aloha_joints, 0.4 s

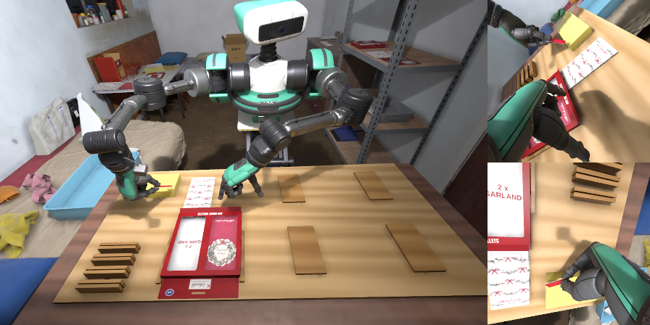R joints 110 47 -96 57 96 -106 43, 546 -363 91, -68 31 -66, 50 -46 -73, 0, tips 15 40 124, 17 51 125, 6 45 63, -10 42 56, -22 42 51. L joints 99 10 -82 68 100 -65 -36, 569 -106 75, 7 5 -100, -3 100 5, 72, tips 15 13 123, 15 -106 124, 6 -43 74, -10 -40 66, -21 -39 59. Torso joints 173. Base. Camera 1025 -60 542, -79 -5 -60, -3 100 -5
[1.726, 0.182, -1.434, 1.179, 1.746, -1.130, -0.631, 0.75, 0.015, 0.013, 0.123, 0.015, -0.106, 0.124, 0.006, -0.043, 0.074, -0.010, -0.040, 0.066, -0.021, -0.039, 0.059, 1.914, 0.823, -1.683, 0.996, 1.671, -1.846, 0.757, 0.00, 0.015, 0.040, 0.124, 0.017, 0.051, 0.125, 0.006, 0.045, 0.063, -0.010, 0.042, 0.056, -0.022, 0.042, 0.051, 0.173, 0.000, 0.000, 0.000]

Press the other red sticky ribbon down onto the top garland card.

[1.727, 0.182, -1.434, 1.179, 1.746, -1.130, -0.631, 0.75, 0.015, 0.013, 0.123, 0.016, -0.106, 0.124, 0.006, -0.043, 0.074, -0.010, -0.040, 0.065, -0.021, -0.039, 0.059, 1.935, 0.850, -1.683, 1.272, 1.717, -1.771, 1.593, 0.00, 0.016, 0.050, 0.120, 0.019, 0.041, 0.122, 0.006, 0.045, 0.063, -0.011, 0.043, 0.055, -0.021, 0.041, 0.051, 0.172, 0.000, 0.000, 0.000]
